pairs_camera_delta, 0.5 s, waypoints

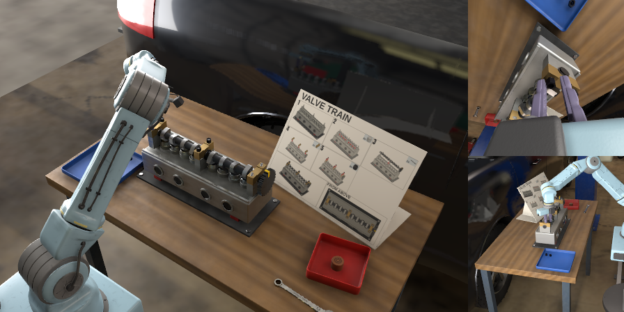R -250 -92 1418, 1 77 64, -20 -63 75, 21. Base. Camera 1030, 0 -77 -64

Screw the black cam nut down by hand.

position x=+0 y=+0 z=+0 rotation rx=+0.0 ry=+0.2 rz=+0.2 grip=-21 | base forward=+0 left=-1 turn_left=+0.0
